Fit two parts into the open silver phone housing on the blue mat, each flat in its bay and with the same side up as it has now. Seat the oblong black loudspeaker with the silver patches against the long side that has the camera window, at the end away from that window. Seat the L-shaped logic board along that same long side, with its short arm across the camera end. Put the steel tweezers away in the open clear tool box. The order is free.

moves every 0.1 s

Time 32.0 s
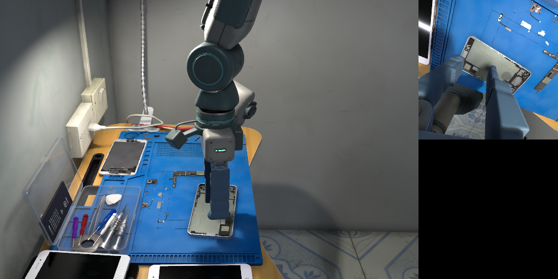C528 R508624421501600495480505598036e547473415

R480500524502460501500
R480499523502460501500
R480499523502460502500
R480500523502461502500
R481500523502461502500
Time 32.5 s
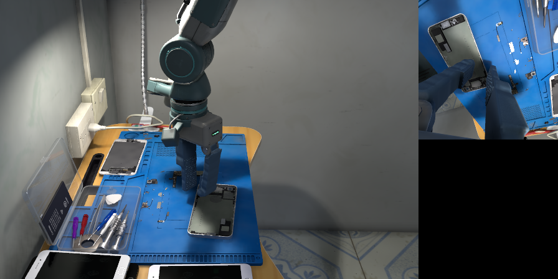C528 R497624434502600498421503561028e546479420

R480499524501460502500
R481500522501461502500
R484500519501468502500
R489499513501477501500
R494498506501488501500
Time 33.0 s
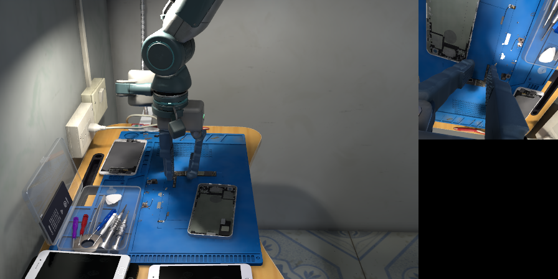C528 R488625444500600500400500505028e546486425

hold
R500499499500499501500
hold
R501498500500500500500
hold
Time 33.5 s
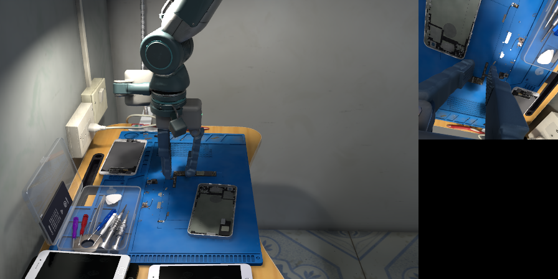C528 R488625445500600500400500501028e546486425

hold
R500508499496501500500
R501516499493501500500
R502516500494500500500
R501507500
hold
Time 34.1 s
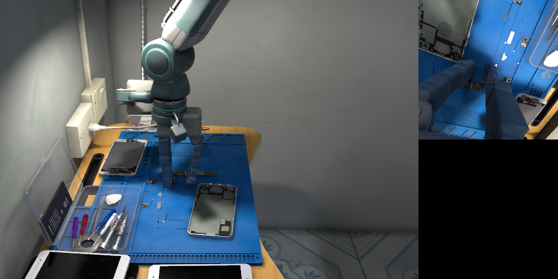C528 R488630445500600493400500501028e546492428

hold
hold
hold
hold
hold
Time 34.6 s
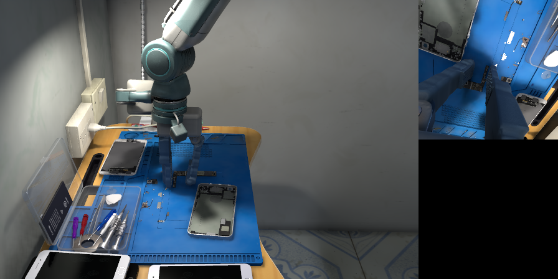C528 R488630445500600493400500501028e546492428

hold
hold
hold
hold
hold
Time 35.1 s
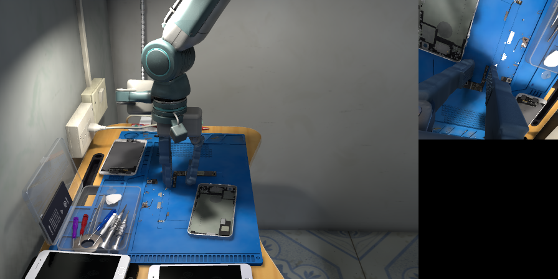C528 R488630445500600493400500501028e546492428

hold
hold
hold
hold
hold
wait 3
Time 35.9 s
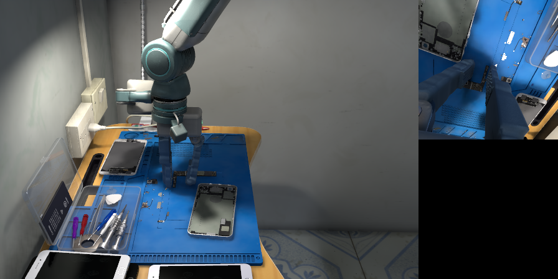C528 R488630445500600493400500501028e546492428

R502499501501501500500
R504499504502503500500
R508499510504508500500
R512499515506513500500
R517499516505513500500
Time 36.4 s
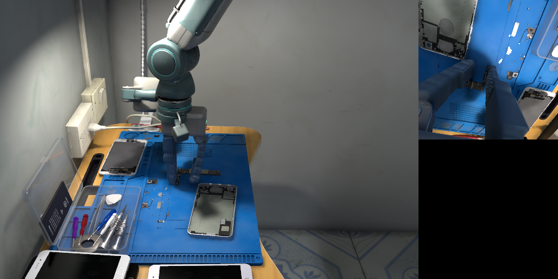C528 R490630449499600498401500512028e546490429

R519499513502510500500
R521498511
R523499508501502499500
R523499507
R523499507
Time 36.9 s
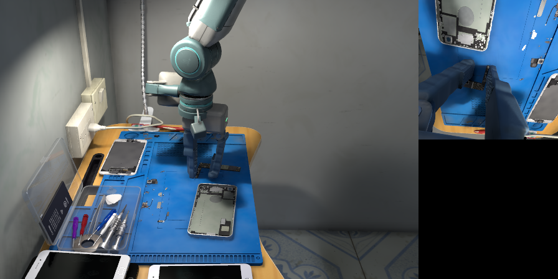C528 R501630454500600500402499521028e549485433

R523499508
R524499508
R523499508
R522499507
R517499506
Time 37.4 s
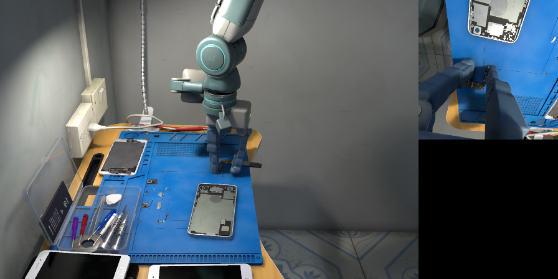C528 R512630459499600500402499521028e552481438

R513499503
hold
R503499500
hold
hold
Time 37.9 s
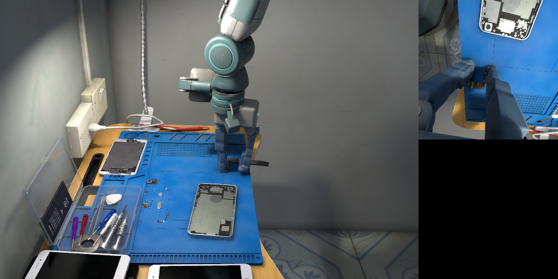C528 R516630460500600500402500521028e553480439

R500499499500500500500
hold
hold
hold
hold
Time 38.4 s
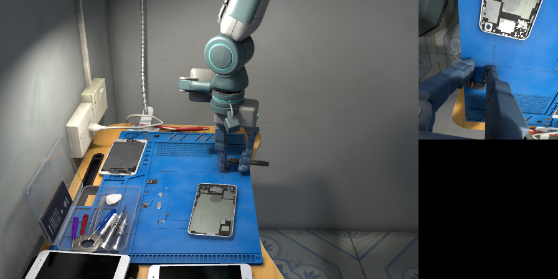C528 R516630460500600500402500521028e553480439

hold
hold
hold
hold
hold
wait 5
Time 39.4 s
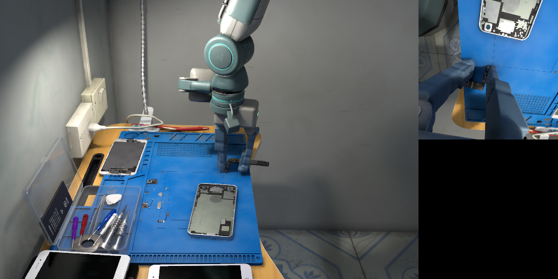C528 R515630460500600500402500521028e553480439

hold
hold
hold
hold
hold
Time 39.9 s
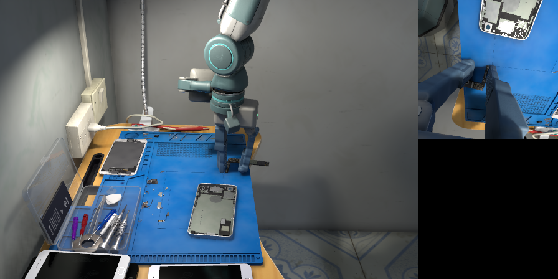C528 R515630459500600500402500521028e553480439

R499495499
R499492498500499500500
R502490499500491501500
R508491500500481502500
R513493502500470504500
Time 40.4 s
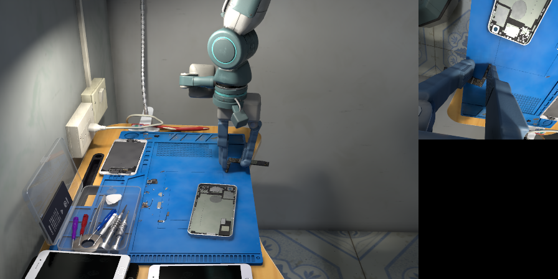C528 R516627459499600500400499508028e554477439

R518497502500462505500
R519499502499460505500
R518499502499460504500
R517499502498461504500
R517499502497460504500
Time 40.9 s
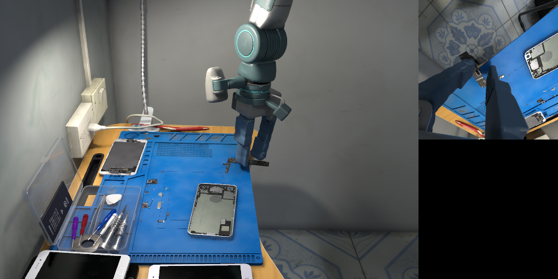C528 R526627461491599494422489438028e559473445

R518500502496459503500
R519500502496457503500
R517499502496461502500
R514499502497469501500
R509499501498480501500
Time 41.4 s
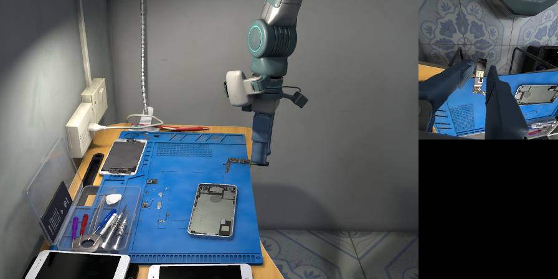C528 R534627462495598483476482405028e563474452

R505499499499491500500
hold
hold
hold
R501506499
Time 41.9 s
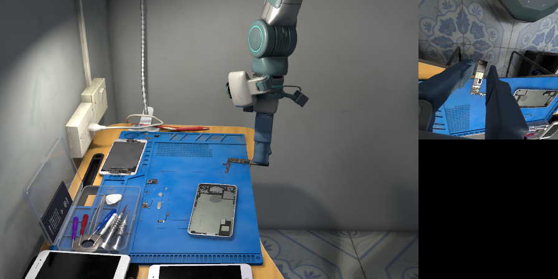C528 R534627462496598482480481404028e564475453

R500513499499499500500
R500513499
R500506500
hold
R500499500
hold
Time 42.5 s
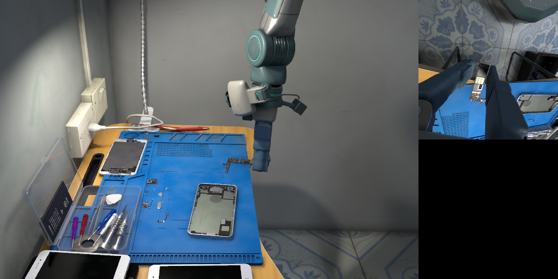C528 R534632462496598481480480404028e563479454

hold
R501499501
R501499502
hold
R501498500
R501498500501500500486
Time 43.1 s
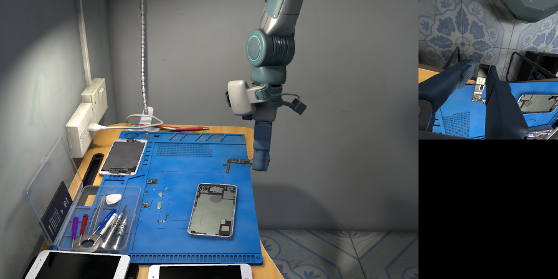C528 R534632463496598481480480404028e563479454

hold
hold
hold
hold
hold
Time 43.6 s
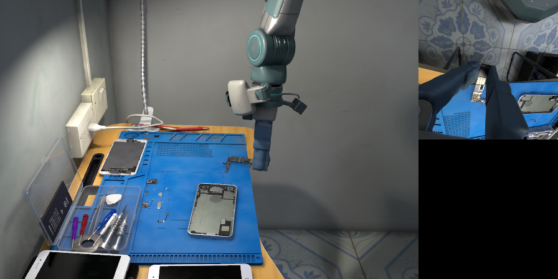C528 R534632463496598482480481404018e563479454

R500487498500501500494
R499477496500504500500
R494479487501512500500
R489490478501521500500
R486497473501526499500
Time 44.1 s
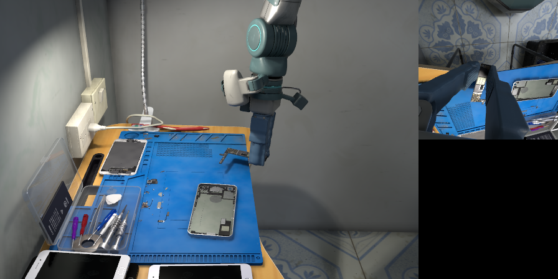C528 R531625457493598484460482410018e562472449

R485498473501527500500
R485499473501527500500
R486499472502527499500
R486499473501527499500
R486499473501527499500
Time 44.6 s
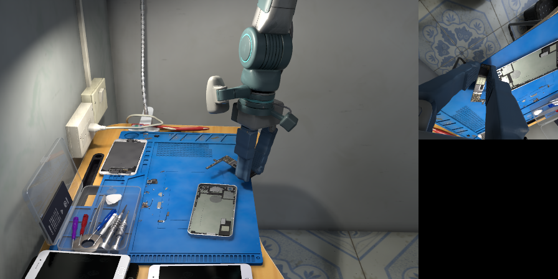C528 R523626443489599491422486439018e556471437

R485499473501527499500
R485499473501526499500
R486499473501525499500
R487499475500525499500
R487499475500525499500
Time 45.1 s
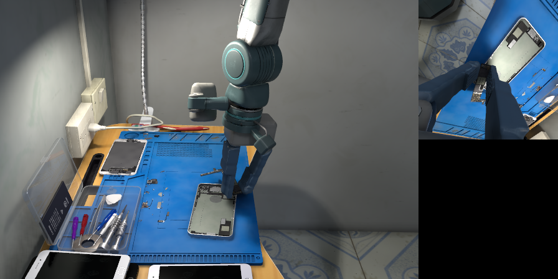C528 R516626431489599497404488476018e550470424

R487499477500524499500
R489499479500522498500
R492499482500518498500
R494499488500512499500
R498498494500506500500
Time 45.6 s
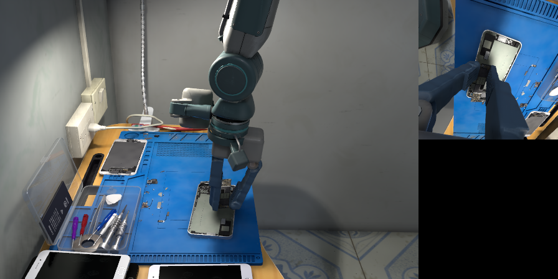C528 R511626421491600501401491510018e547472414

hold
hold
hold
R501504500500500498500
R502509499500499496500
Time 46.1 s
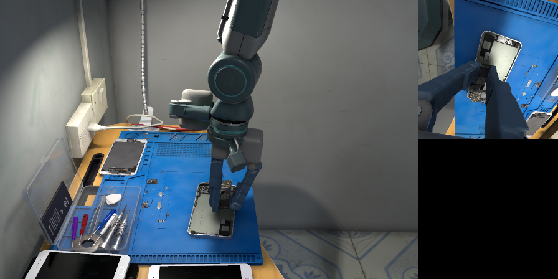C528 R511627421493600501401493511018e547472414

R502509499500499496500
R501505500
hold
R501500500500500500510
hold
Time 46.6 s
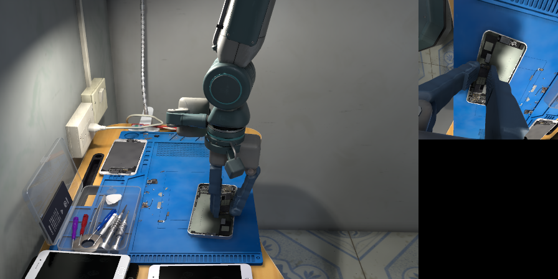C528 R511630421496600501401496510018e546475414

hold
R501499499
R501500499
R501500499500500501492
hold
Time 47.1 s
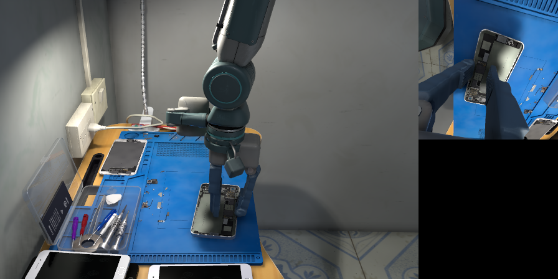C528 R511629421496600501401496510027e546475414

hold
hold
hold
hold
hold
hold
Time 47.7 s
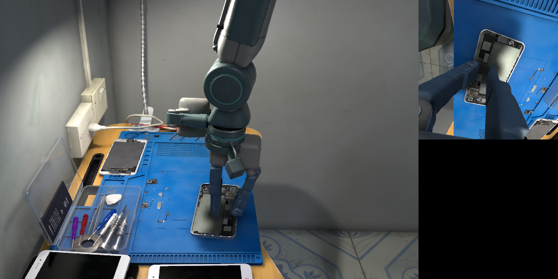C528 R511630421496600500401496510019e546475414

hold
R501498504500501498500
R503498509499502496500
R504498514499501496500
R505499516
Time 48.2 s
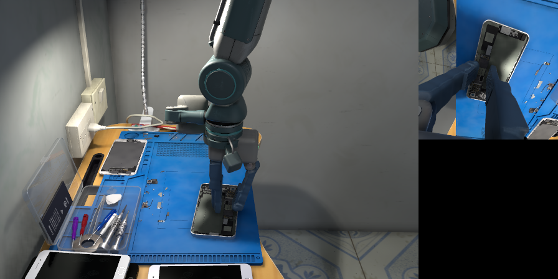C528 R512629425500600499401500511019e546476416

R504499514
R504499509
R503498503
R504499500
R504499499
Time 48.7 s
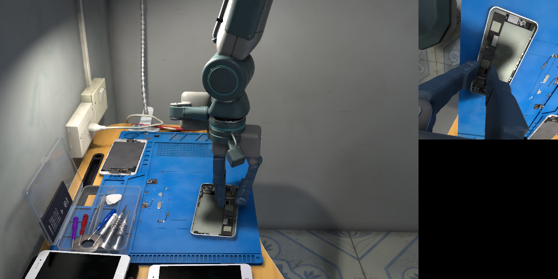C528 R514630428500600499401500511019e547476419

R505499498
R504498498
R504498497
hold
R501499499
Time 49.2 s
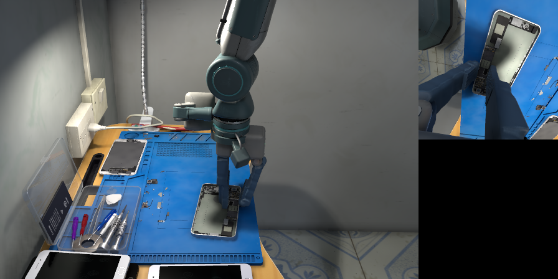C528 R516629428500600500401500511019e547475419

hold
hold
R500496500
R499493500
R499485500
R501476499501500500540
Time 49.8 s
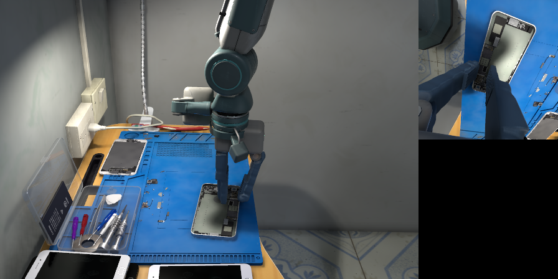C528 R515626428500600500401500511019e548473419

R505466499
R511461499500500500500
R517461499
R522462499
R524463499
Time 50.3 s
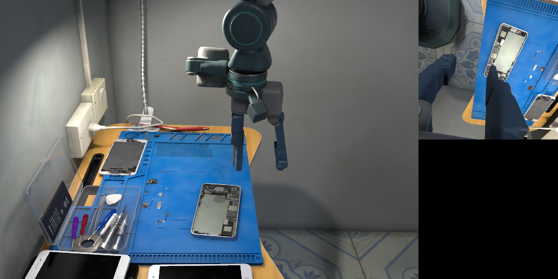C528 R523607428499600500401499511059e556456418

R524464499
R520471499
R515479499
R508488499
hold
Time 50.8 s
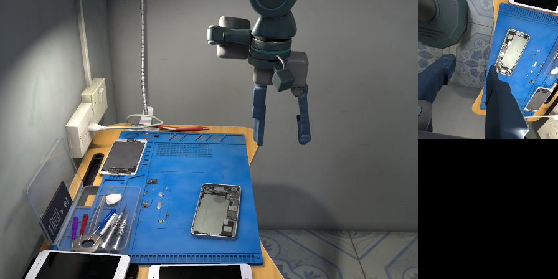C528 R530596428500600500401500511059e565443417

hold
hold
hold
hold
hold
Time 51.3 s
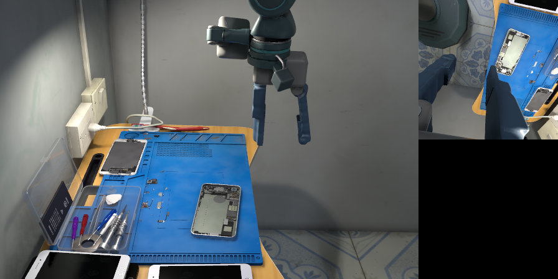C528 R530596428500600500401500511059e565443417

hold
hold
hold
hold
hold
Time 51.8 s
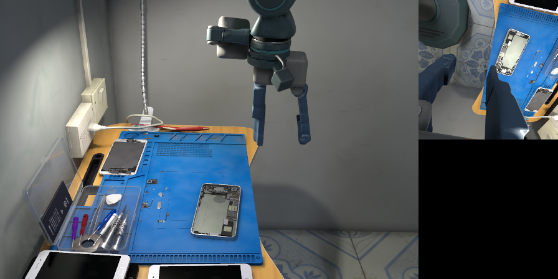C528 R530596428500600500401500511059e565443417

done
